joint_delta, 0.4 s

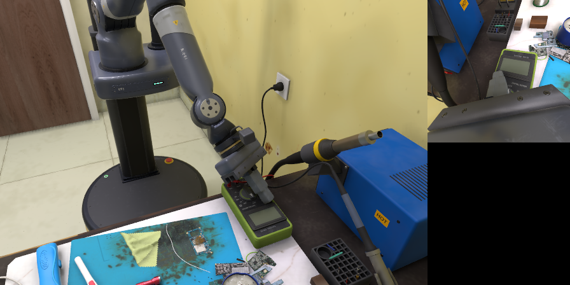R joints -12 68 70 -74 -13 -120, 716 189 49, 63 36 -69, 50 -87 1, 0. Torso joints 528. Camera 1131 -94 541, -76 30 -58, 37 93 -1

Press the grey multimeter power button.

R500499500495501506501
